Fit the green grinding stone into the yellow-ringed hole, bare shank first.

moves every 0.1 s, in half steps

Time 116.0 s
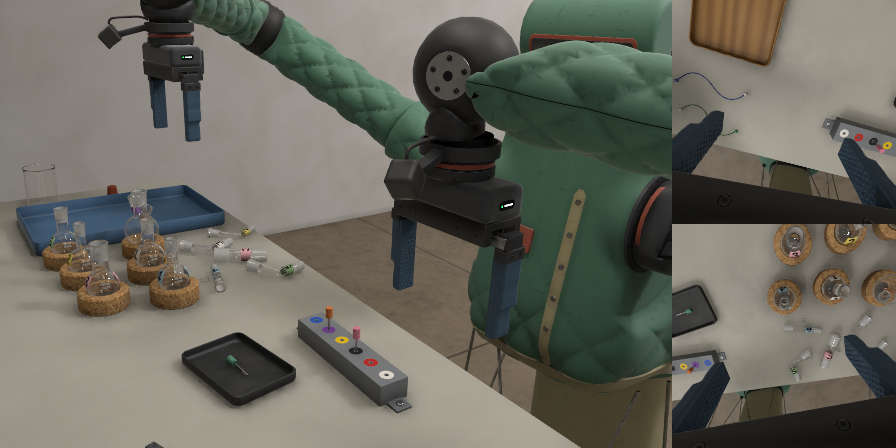C518 R440547491500600500440500580110e462512615 L528566386500600500440500580110e640532332

R502498501500500500460 L502498501
R503498499500502500460
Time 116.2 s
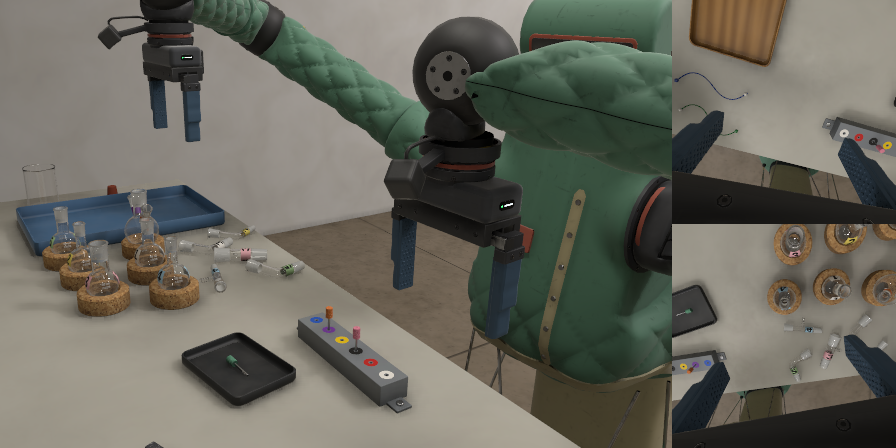C518 R440547491500600500440500580107e462512615 L528566386500600500440500580110e640532332

R507498494501504498460
R509500489503510497460
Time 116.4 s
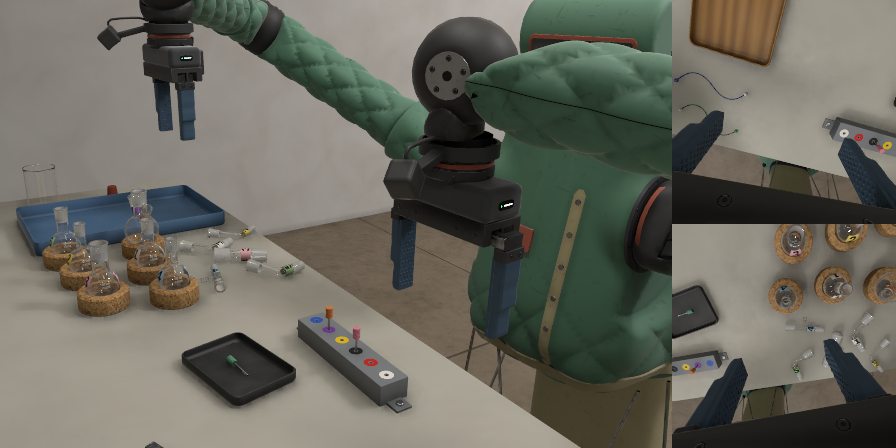C518 R441548490501600501442500581063e462512614 L528566386500600500440500580110e640532332

R511504483504516495460 L504498500
R515510474506522492473
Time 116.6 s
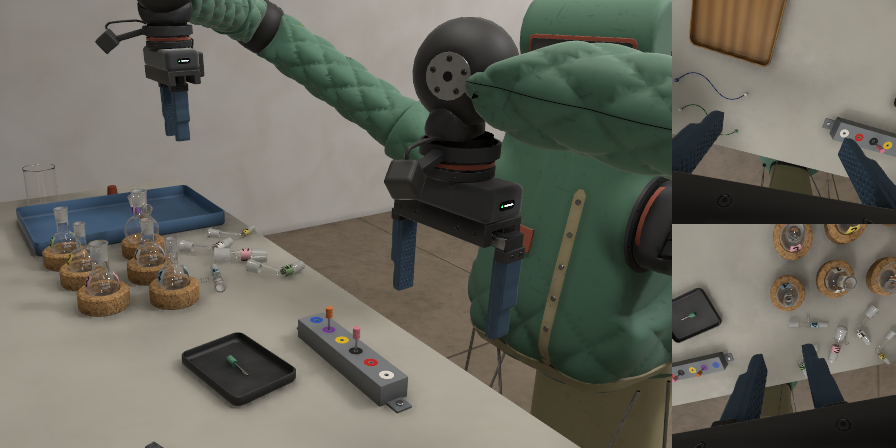C518 R442549488504600502448500586028e461510612 L528566386500600500440500580110e640532332

R518514466506528490500e489478452
R520516463505532489500e492478451
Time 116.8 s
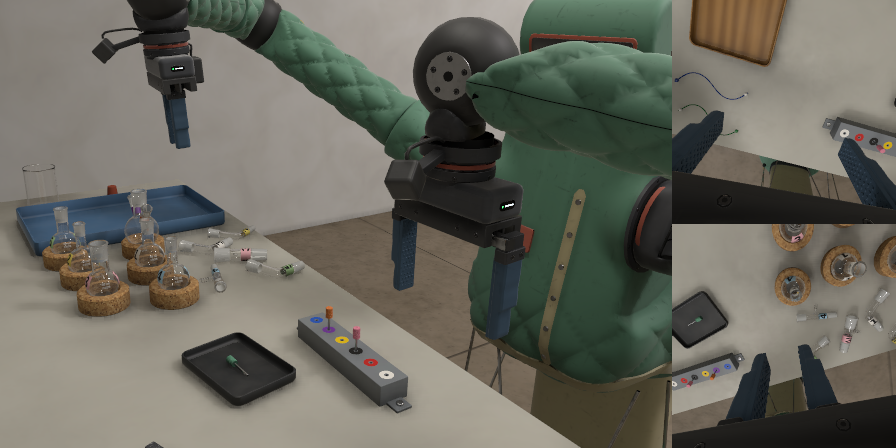C518 R444551484508600504458499591028e460508607 L528566386500600500440500580110e640532332

R522518462503534486500e490484451
R523524460503534486500
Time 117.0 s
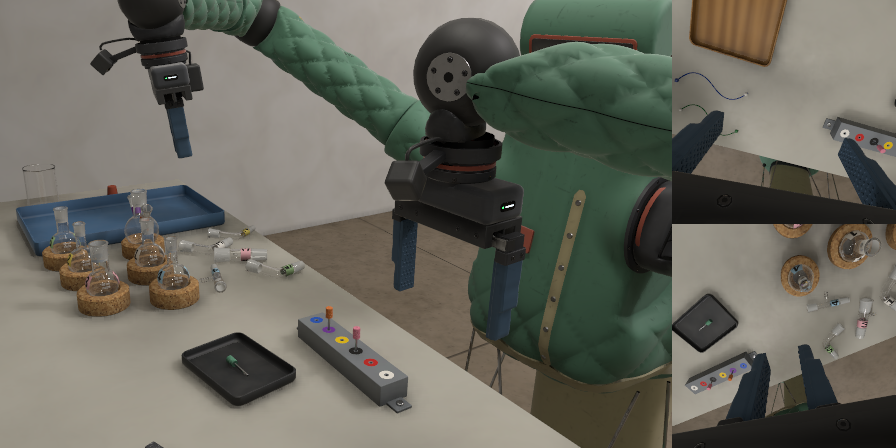C518 R446553480514599504471500596028e460506603 L528566386500600500440500580110e640532332

R520526461503534486500
R519530458502534486500
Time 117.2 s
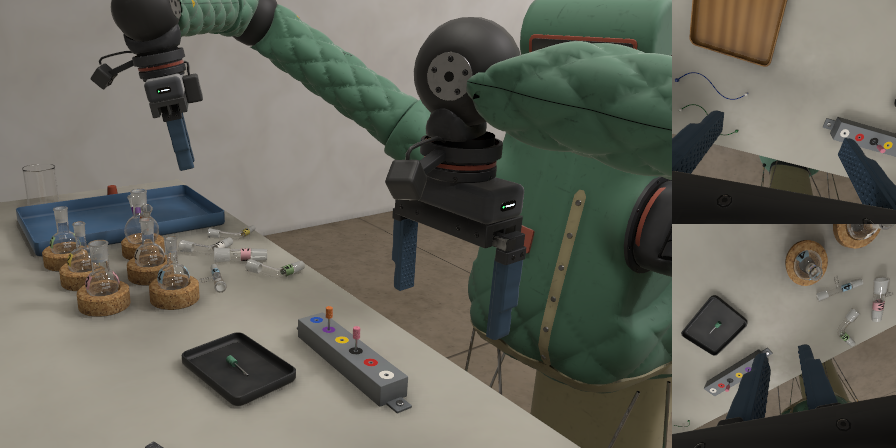C518 R448557475520598504483500599028e459505599 L528566386500600500440500580110e640532332

R519532458502534486500e484498459
R521534459500536485500e486500462
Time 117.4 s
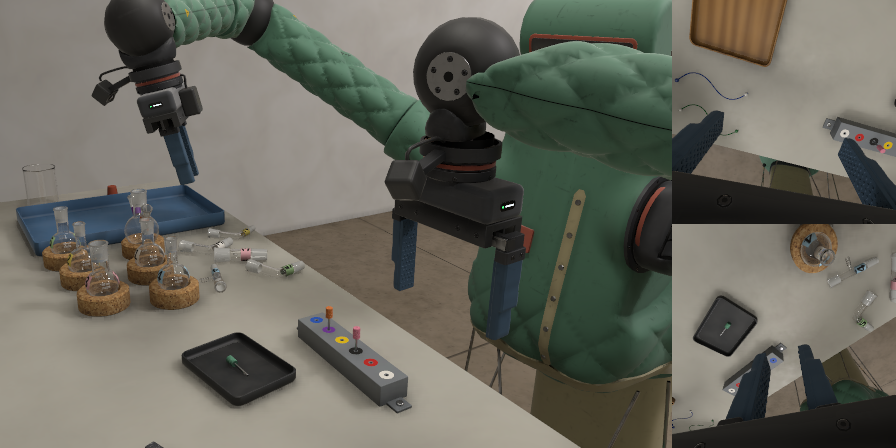C518 R450561470526597501497499600028e458505595 L528566386500600500440500580110e640532332

R521536459499534487500e481514468
R520540463497534486500e469540474
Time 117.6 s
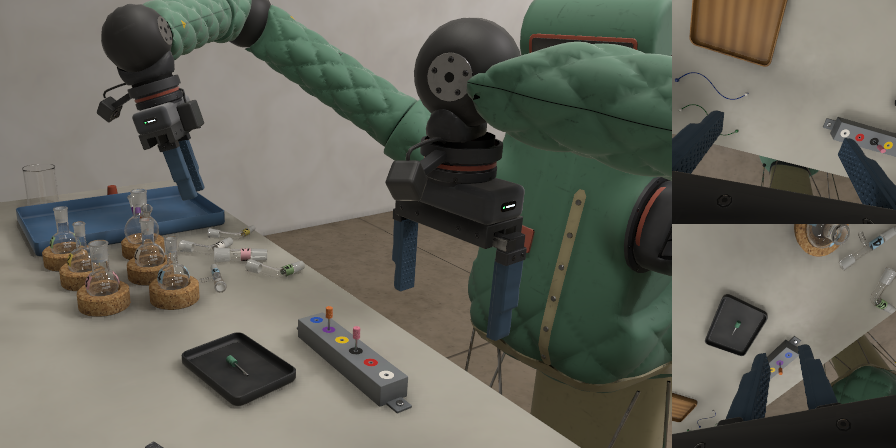C518 R452565465531595497510500600028e456506593 L528566386500600500440500580110e640532332

R520542463495534485500e468544478
R520544463495534485500e476532479
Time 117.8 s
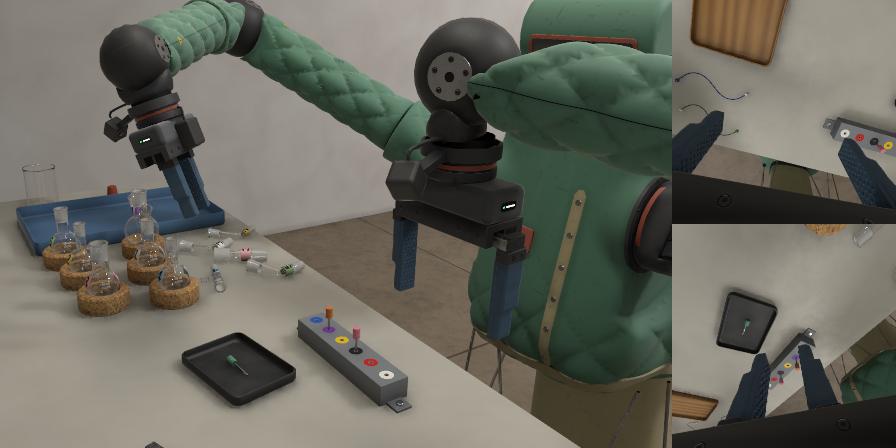C518 R454570461535593492523500597028e453510592 L528566386500600500440500580110e640532332

R520544463495534485500e482522480
R520546463495534487500e483522482
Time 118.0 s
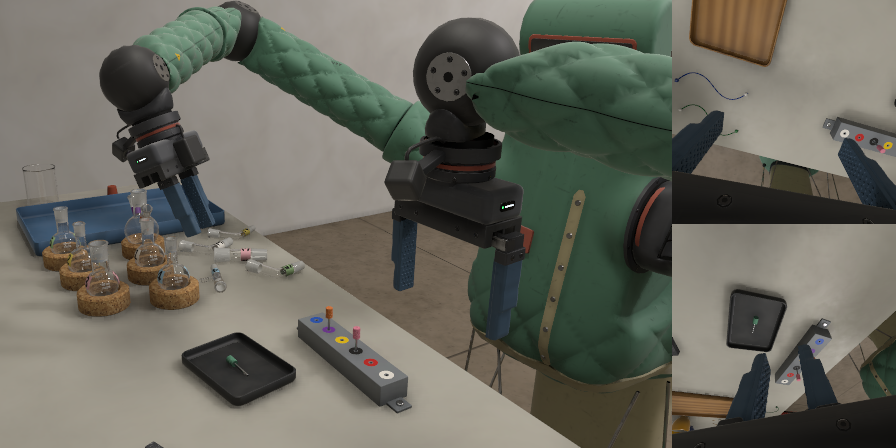C518 R456575457539591486535500593028e452512590 L528566386500600500440500580110e640532332

R521548465493536486500e484522487 L502496501
R520550467493536486500
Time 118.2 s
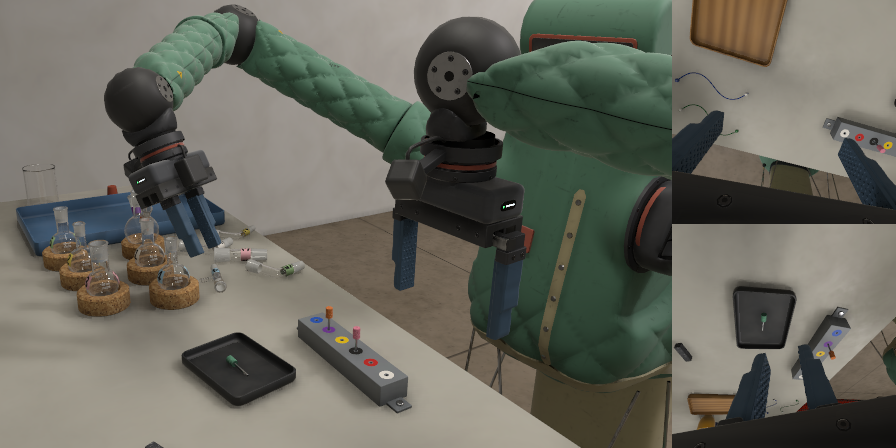C518 R458581453541588478548499588028e450514590 L528566386500600500440500580110e640532332

R517550470492534488500
R518556471489534489500e480542496
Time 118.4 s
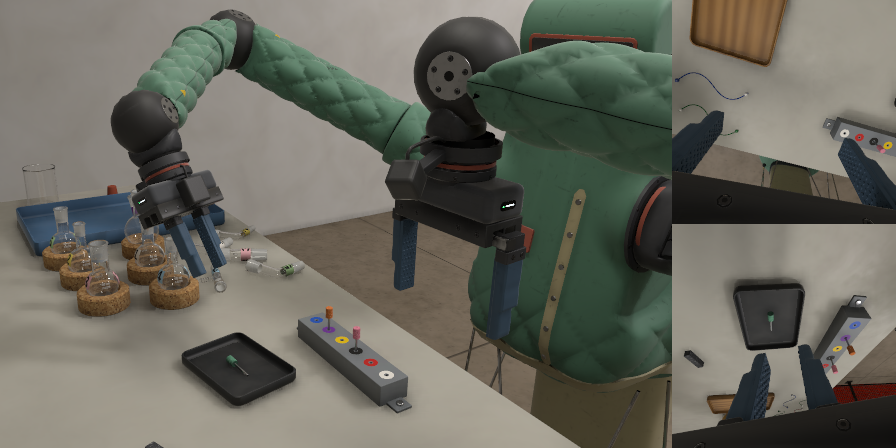C518 R460588449542586470559499581028e449517590 L528566386500600500440500580110e640532332

R518554473489532491500e476554501
R516552476490528492500e480546496
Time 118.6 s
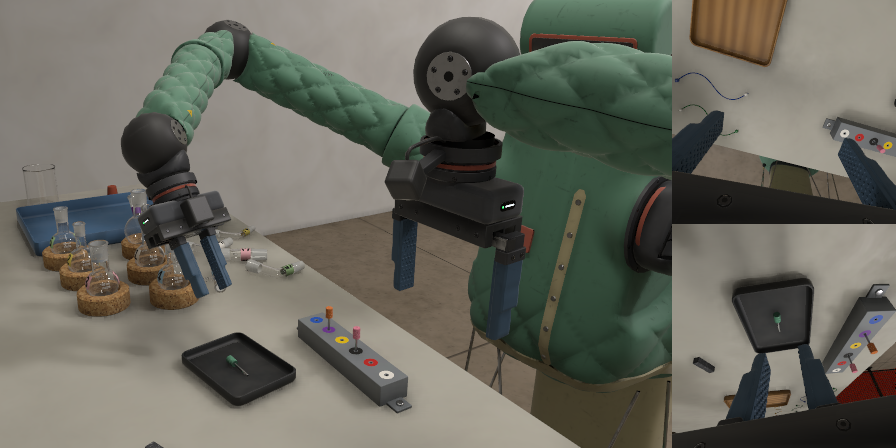C518 R462594446541583462568500573028e447522591 L528566386500600500440500580110e640532332

R517552479494522493500
R513540484495512496500
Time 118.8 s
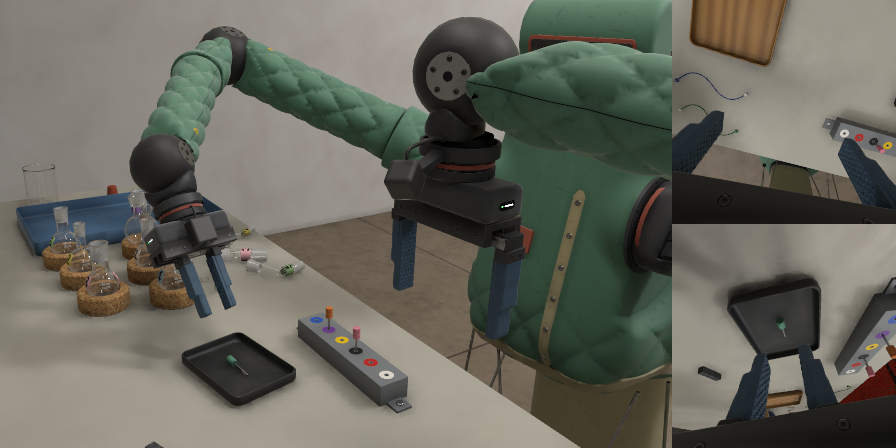C518 R463599444540581458573499568028e446525591 L528566386500600500440500580110e640532332

R510528491
R507514499
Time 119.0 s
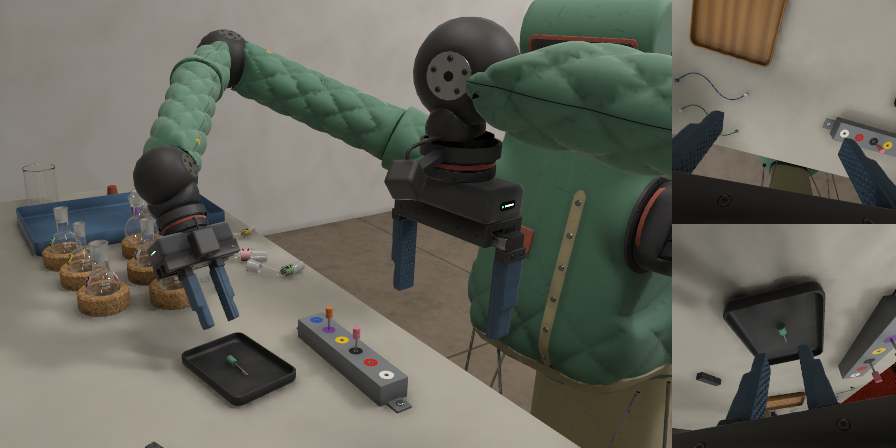C518 R464602443540581457574500567028e445526590 L528566386500600500440500580110e640532332

R504502500
hold
hold
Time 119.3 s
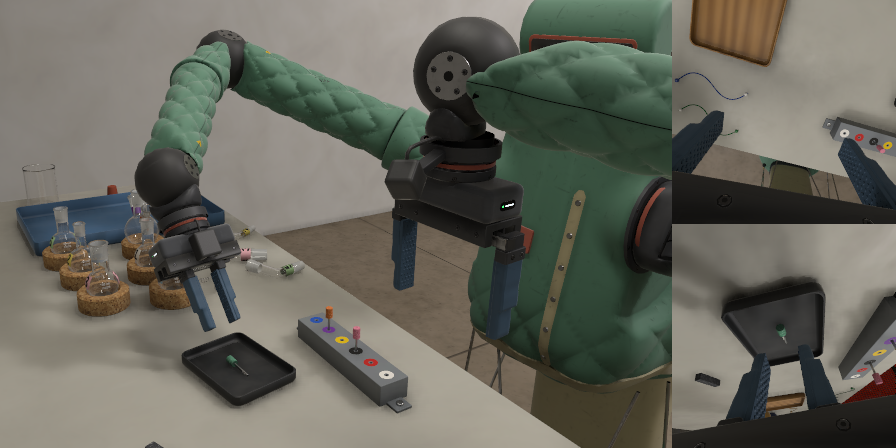C518 R464603443540581457574500568028e445526590 L528566386500600500440500580110e640532332

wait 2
R501496503
R501494503
hold
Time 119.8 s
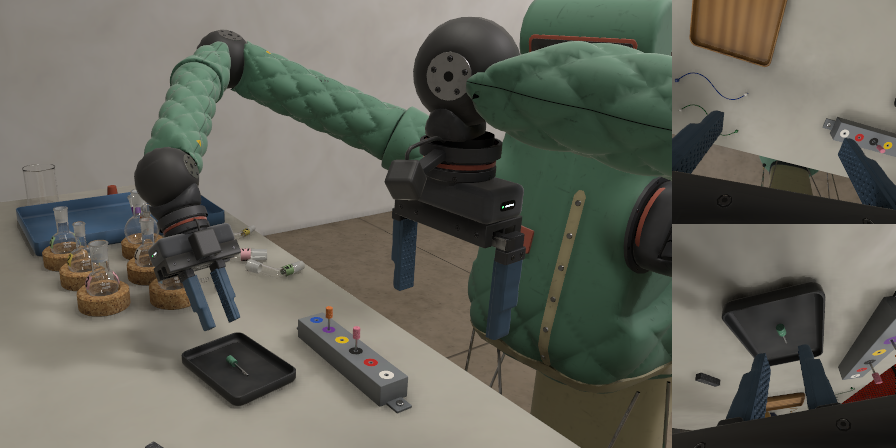C518 R464602443540581457574500568028e445526590 L528566386500600500440500580110e640532332

R502496501
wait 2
R504500500
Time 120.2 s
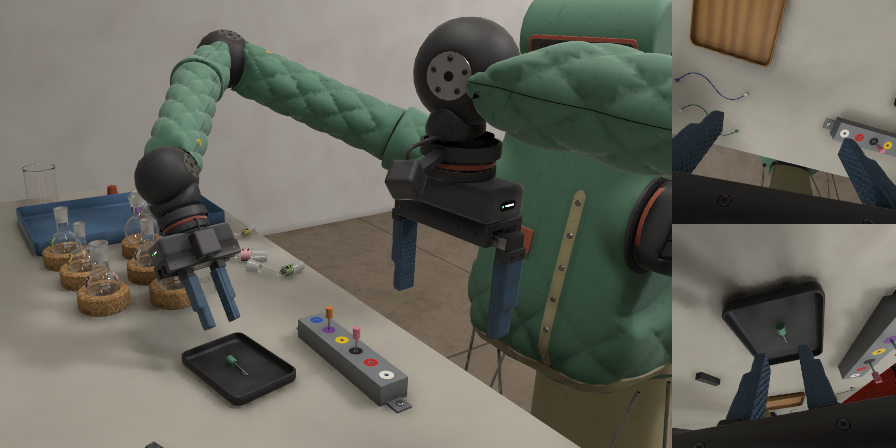C518 R464602443540581457574500568028e445526590 L528566386500600500440500580110e640532332

R505506498
R508518492
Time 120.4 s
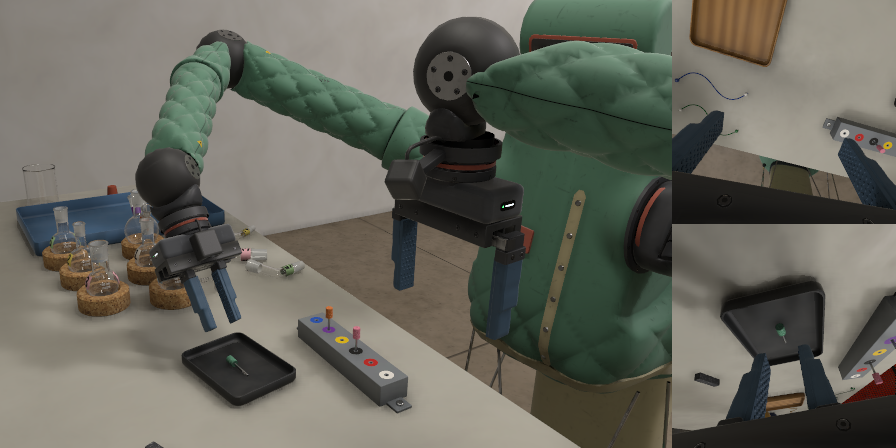C518 R465603443540581457574500568028e445527589 L528566386500600500440500580110e640532332

R512528487500502500500
R515532485e490502461
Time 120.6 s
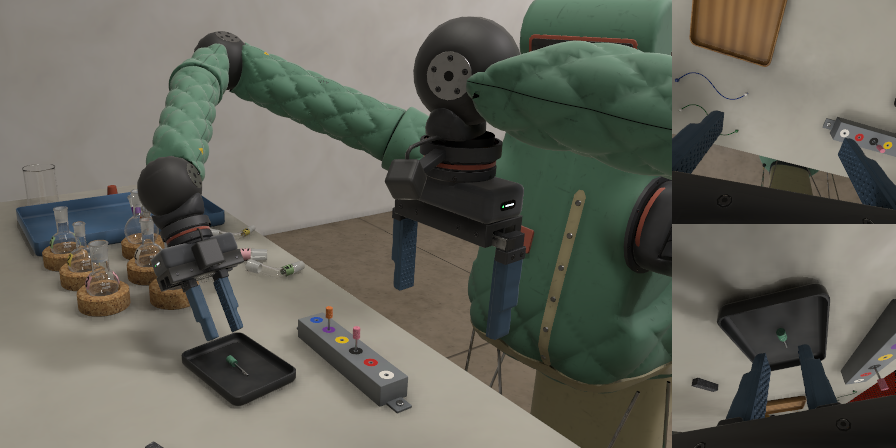C518 R466606441540581457574500567028e444527587 L528566386500600500440500580110e640532332

R515530485499500502500e491502464
R513526488
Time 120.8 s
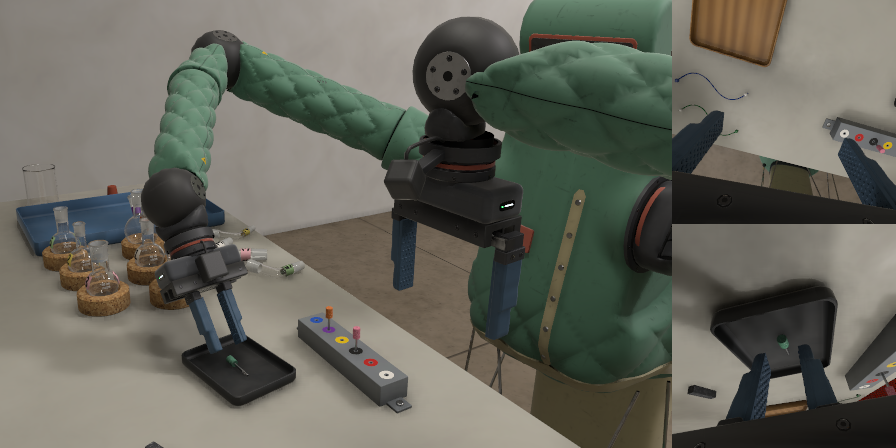C518 R467610439539581456574500567028e443527584 L528566386500600500440500580110e640532332

R511520494
R508508497
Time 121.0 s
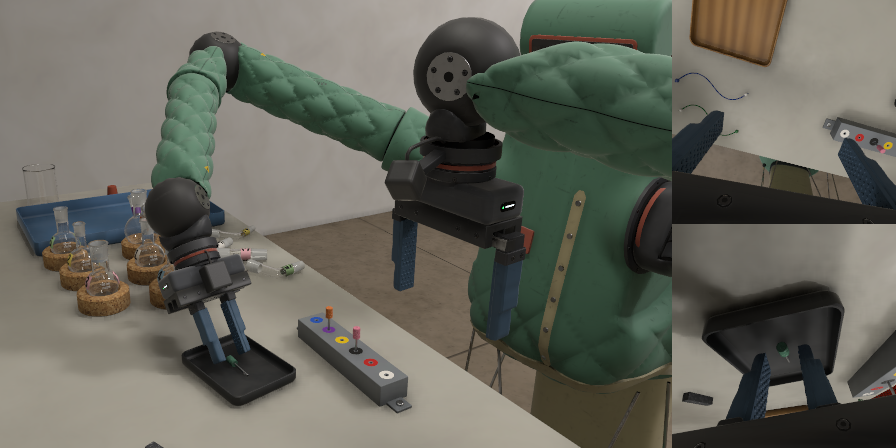C518 R468613438539581456574500567028e443527582 L528566386500600500440500580110e640532332

R505504498
R503502499
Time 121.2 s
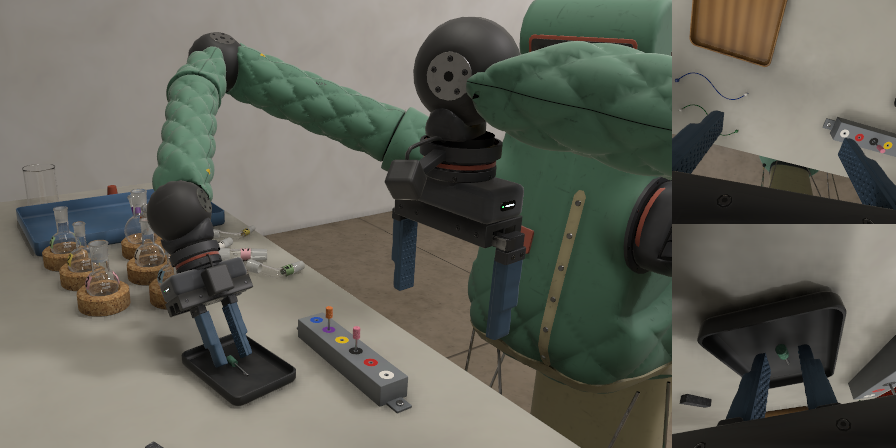C518 R469613438539581456574500567028e443527582 L528566386500600500440500580110e640532332

hold
hold
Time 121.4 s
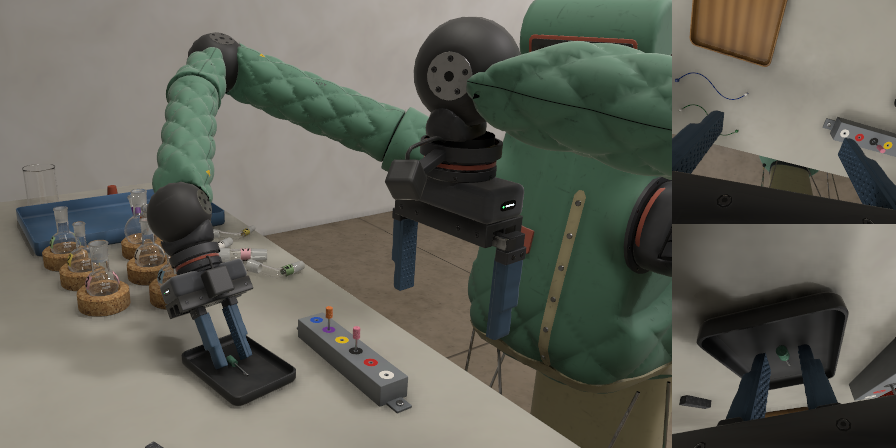C518 R469614438539581456574500567028e443528581 L528566386500600500440500580110e640532332

R501496503500500500472
hold
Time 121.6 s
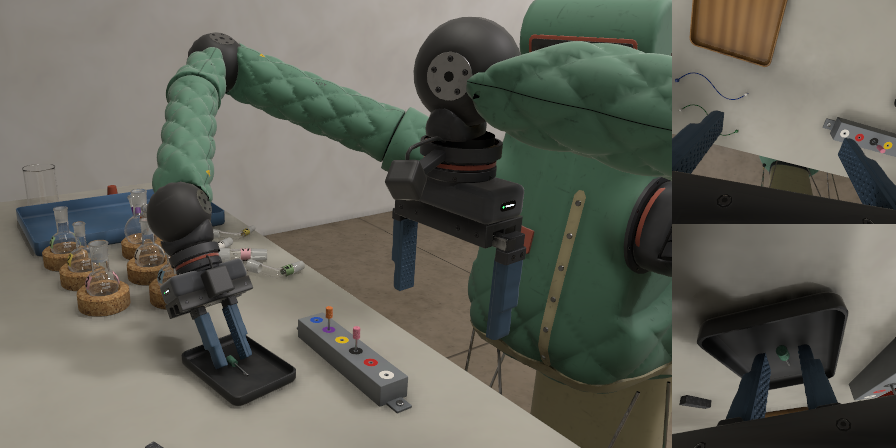C518 R469614438539581456574500567023e443528581 L528566386500600500440500580110e640532332

R502498501
hold
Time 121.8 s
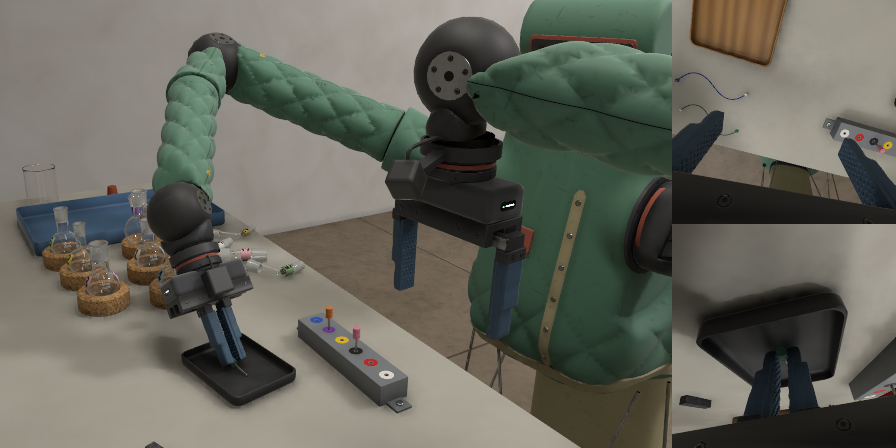C518 R469614438539581456574500567009e443528581 L528566386500600500440500580110e640532332

hold
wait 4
R501492503
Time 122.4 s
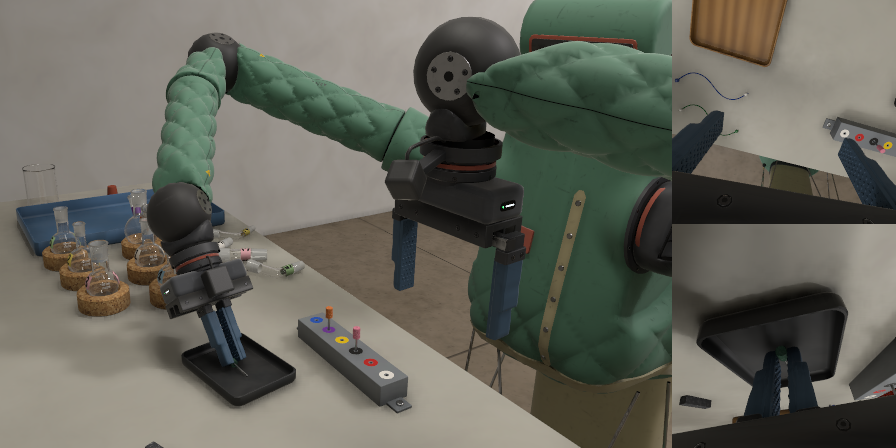C518 R469614438539581456574500567009e443528581 L528566386500600500440500580110e640532332

R503482503502500501500
R504470502505496504500
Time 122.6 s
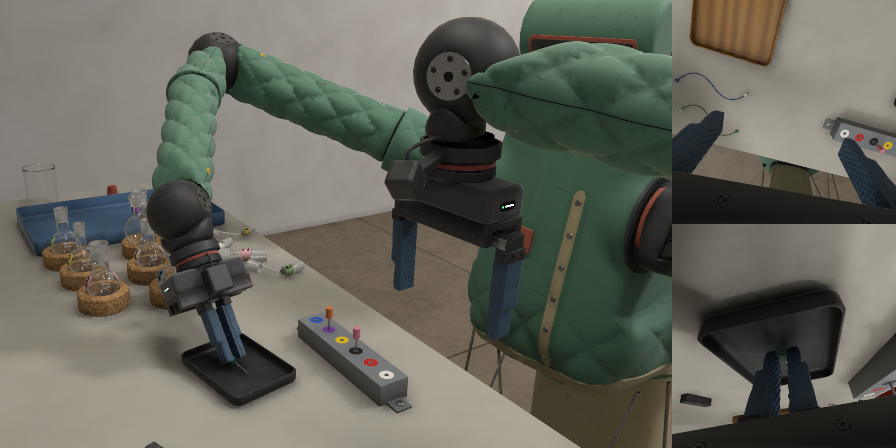C518 R469612438539581457574500567009e443527582 L528566386500600500440500580110e640532332

R506460502509490510500
R510452502515486515500e514448460
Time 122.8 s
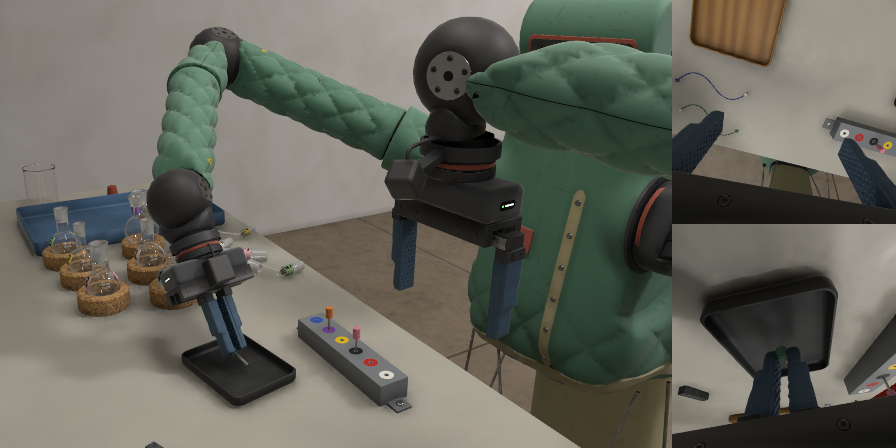C518 R469608438538584461572500570009e444524580 L528566386500600500440500580110e640532332

R514446503520482519500e521434448
R518446503521480524500e524434447
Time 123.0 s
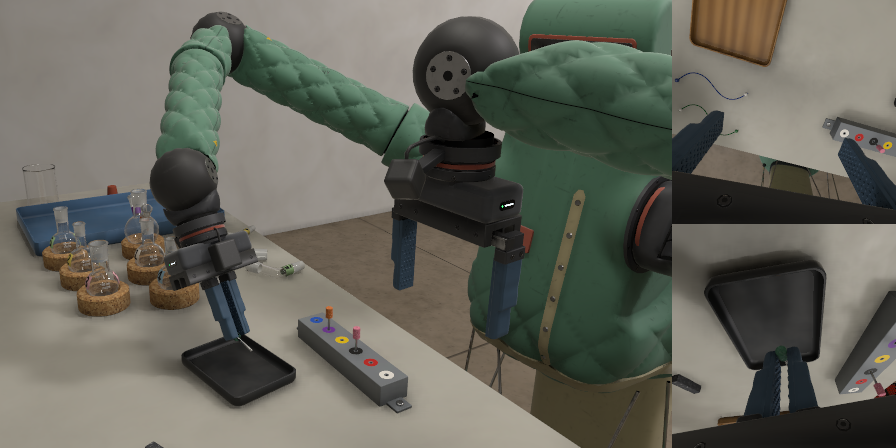C518 R471603438534589470567500575009e447515576 L528566386500600500440500580110e640532332

R522450505518480525500e526438448
R525454508518480525500
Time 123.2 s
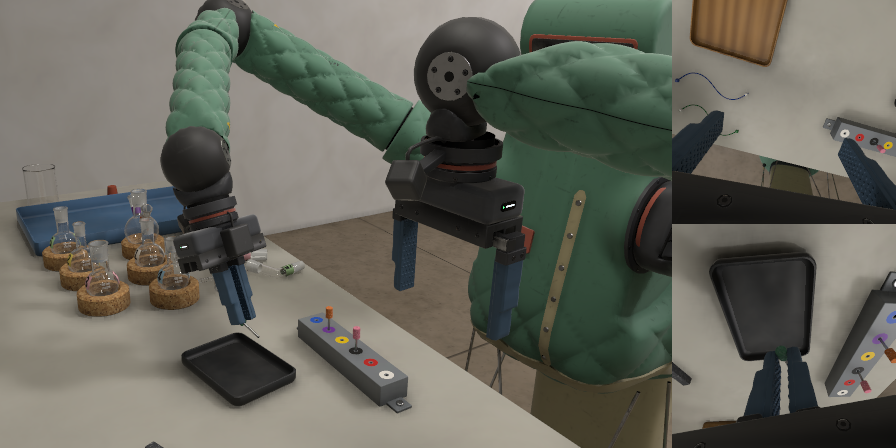C518 R473597438527594478561501579009e450508571 L528566386500600500440500580110e640532332

R529458510520480525500
R531464508517480527500
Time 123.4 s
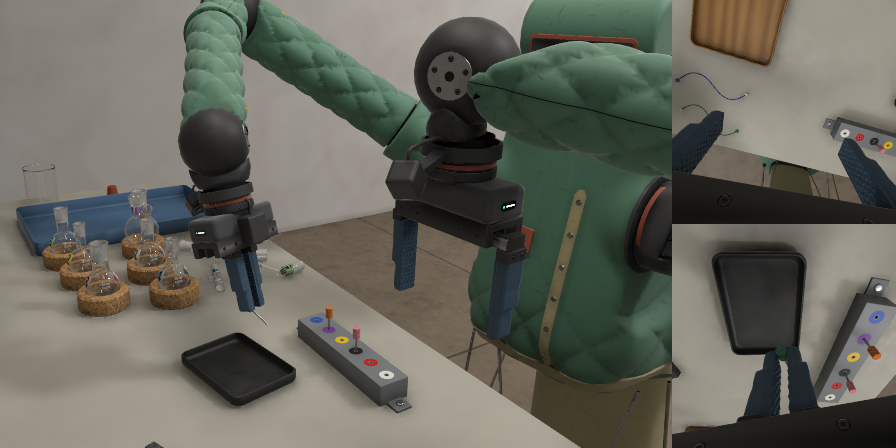C518 R476593439519597487554500584009e454501567 L528566386500600500440500580110e640532332

R533468509516478528500
R535474510516478528500e540444445
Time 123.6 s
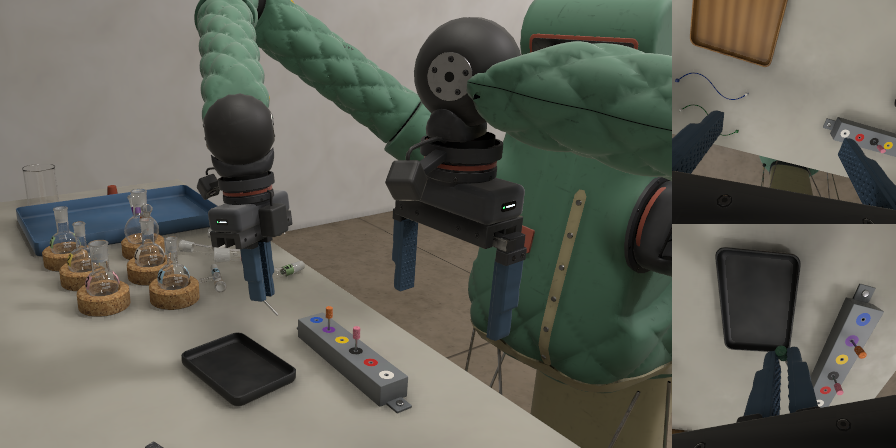C518 R479590440510599494547501588009e458494562 L528566386500600500440500580110e640532332

R537480511515478528500e544444447
R535484510513480527500
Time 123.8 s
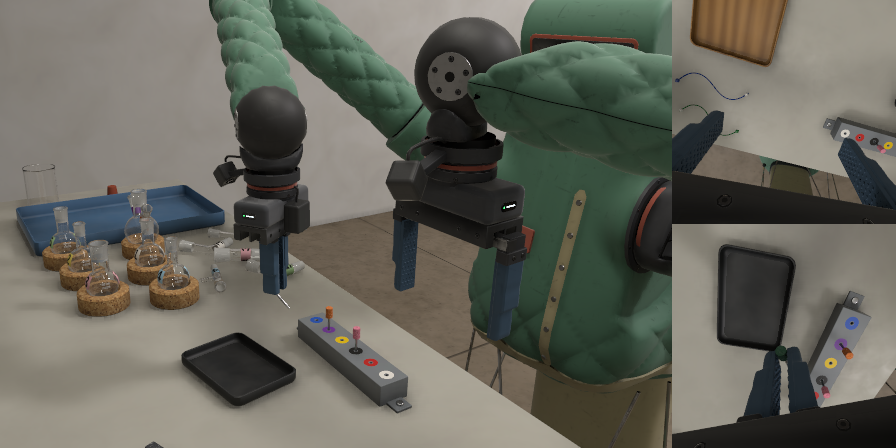C518 R483588441499600500540500592009e464487558 L528566386500600500440500580110e640532332

R537488511512480529500
R537492511509480530500
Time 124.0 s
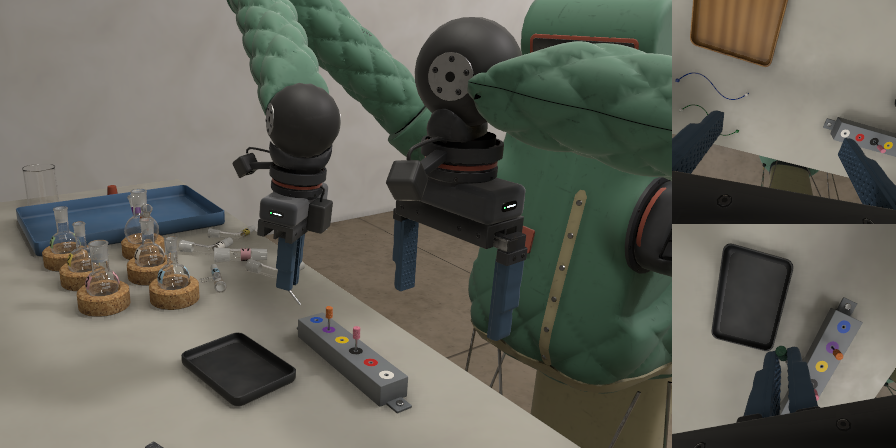C518 R487586442488599505532500595009e469481553 L528566386500600500440500580110e640532332

R537496511508480529500
R537500511507478531500
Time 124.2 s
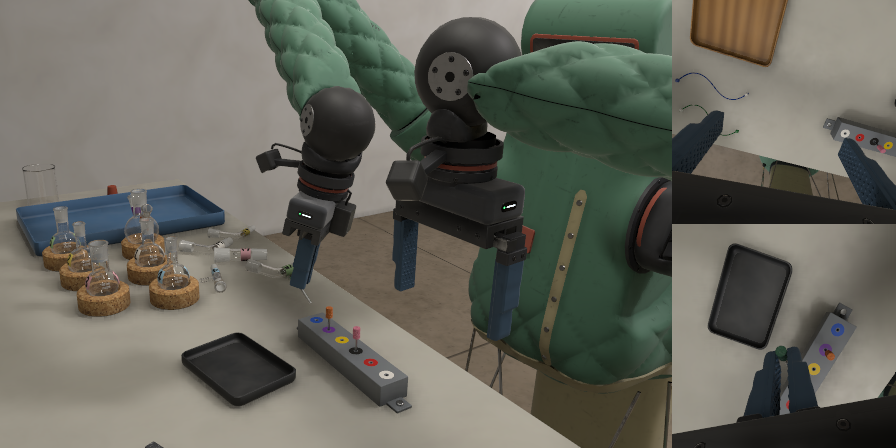C518 R491586443476597506525500597009e475476549 L528566386500600500440500580110e640532332

R535504510507478531500e557458446
R532508511505480530500e553464446
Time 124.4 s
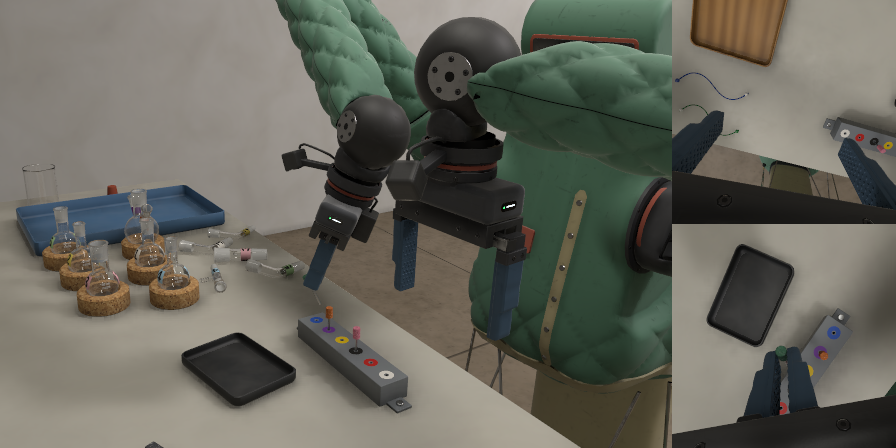C518 R495587443464593506516500599009e482471544 L528566386500600500440500580110e640532332

R532510511502480531500e521490448
R530514510502478531500e509500445
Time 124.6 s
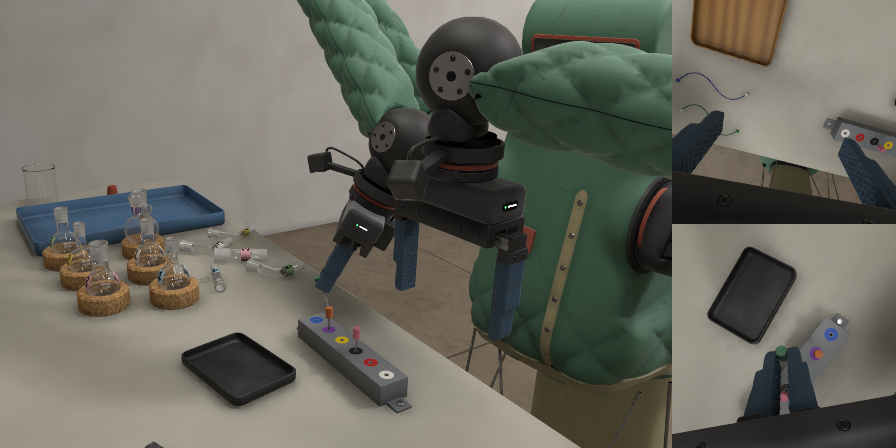C518 R499588444453588504509500600009e485468539 L529566386500600500440500580110e640532332

R524518510502480531500e527492440
R523518507500482530500e541486437
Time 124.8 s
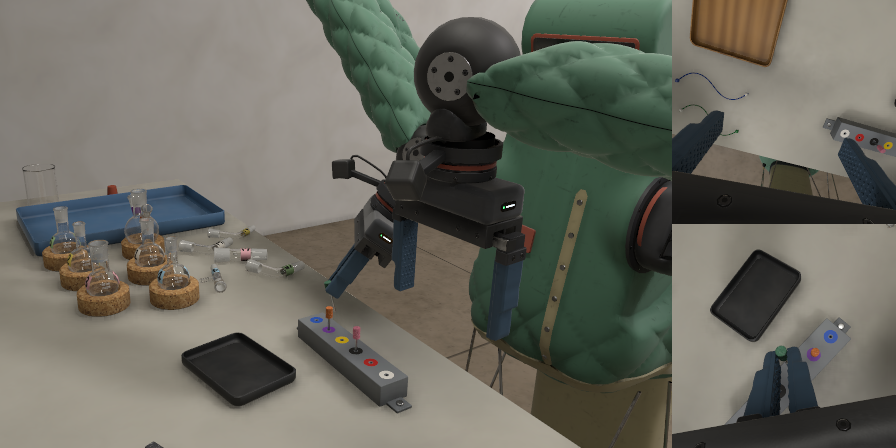C518 R501591445442582501500500600009e489467533 L528566386500600500440500580110e639532332

R519518506498482525500e541486441
R515520506497484523500e534492445
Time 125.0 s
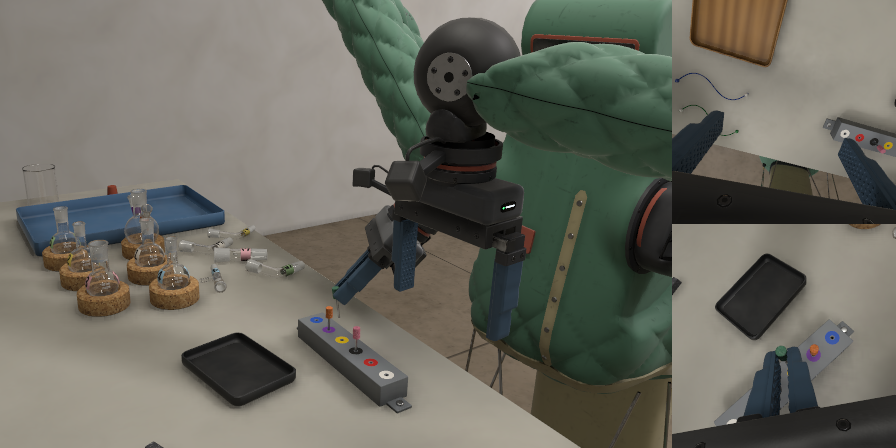C518 R504593445434575496494500600009e494465528 L528566386500600500440500580110e639532332

R511522505497488518500e525500445
R507522505499492513500
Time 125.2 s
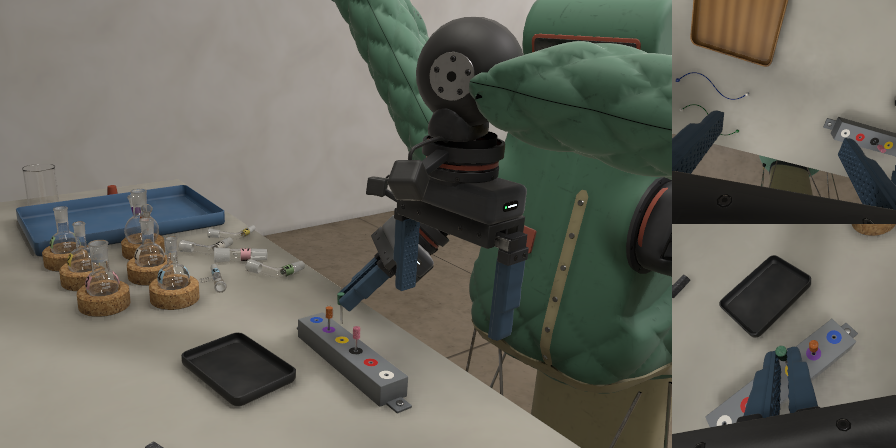C518 R505595446429570492489500599009e498464522 L529566386500600500440500580110e639532332

R505520504499494508500
R503516503
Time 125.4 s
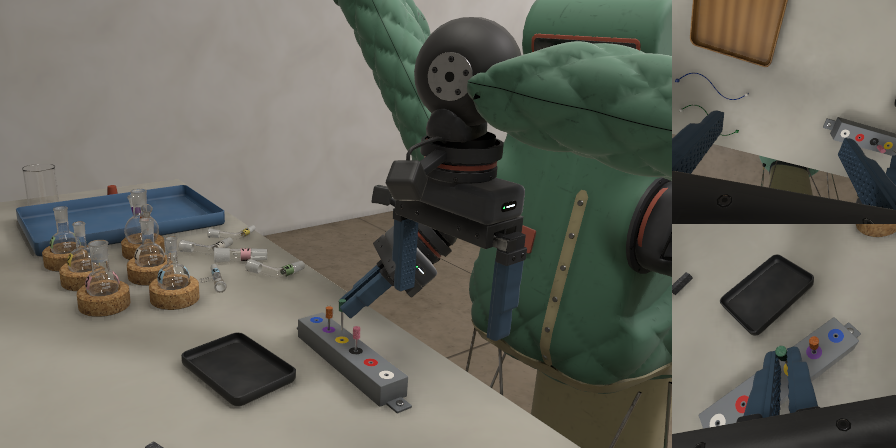C518 R505598446427568490486500599009e499464519 L528566386500600500440500580110e639532332

R503508503
hold
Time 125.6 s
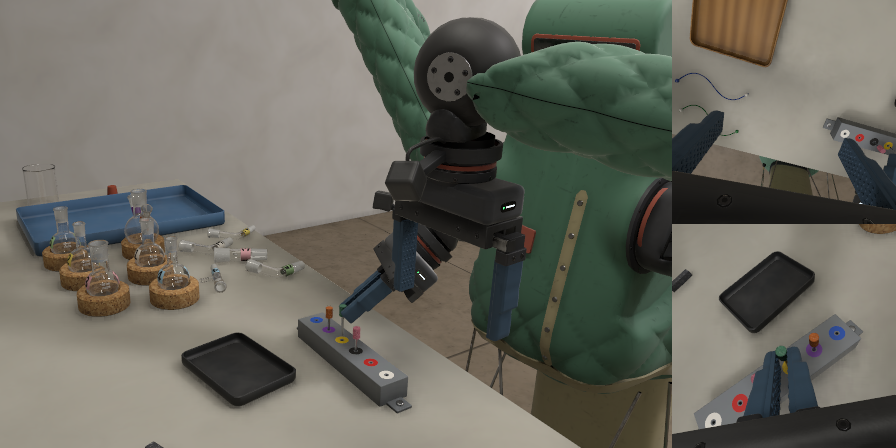C518 R505599446427568490486500599009e499465517 L528566386500600500440500580110e639532332

R501498503
hold
hold
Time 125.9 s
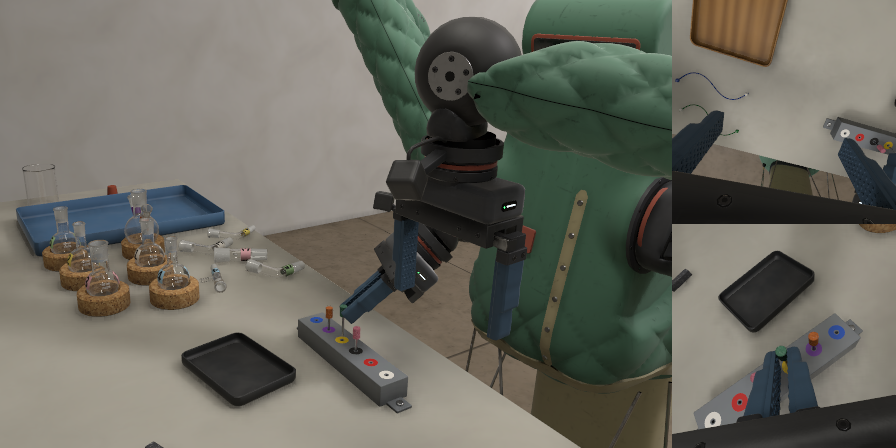C518 R506599446427568490486500599009e499465517 L528566386500600500440500580110e639532332

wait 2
R500498504
hold
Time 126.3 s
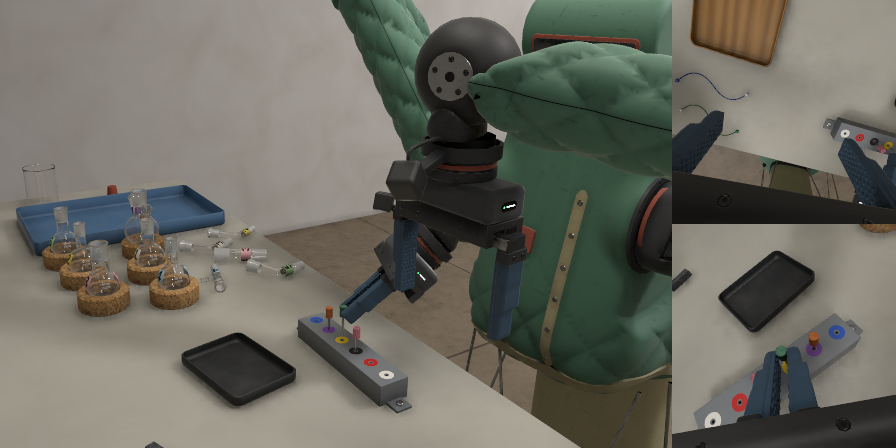C518 R505599446427568490486500599009e499465517 L528566386500600500440500580110e639532332

hold
hold
R501500503502500501500
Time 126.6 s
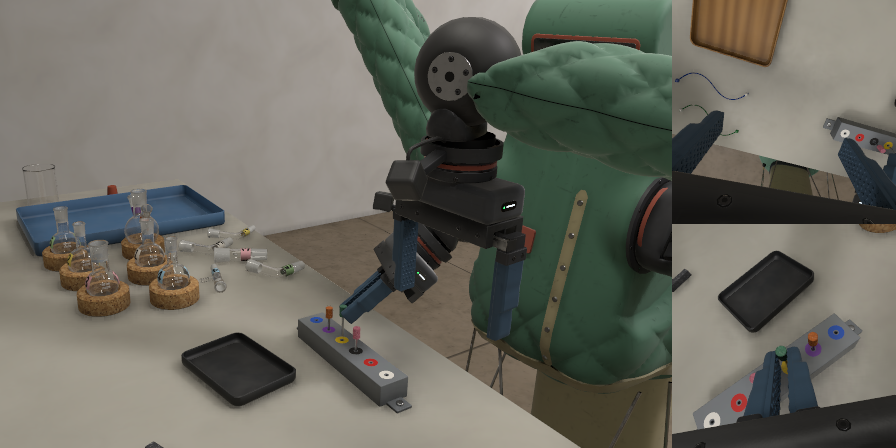C518 R505599446427568490486500599009e499465517 L528566386500600500440500580110e639532332

R498502504
R498502504
